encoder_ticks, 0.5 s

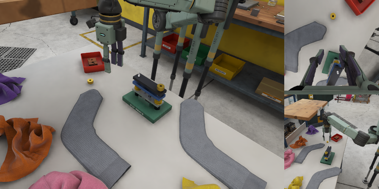R joints -76 114 77 97 64 99 41, 671 182 138, 0 1 -100, -92 -40 0, 46. Torso joints 541. Base. Camera 959 652 480, -52 -55 -66, -77 64 7
1187,3348,2929,3149,2779,3173,2511,46,541,0,0,2048

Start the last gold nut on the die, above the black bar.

1332,3299,2986,3182,2830,3113,1956,46,541,0,0,2048
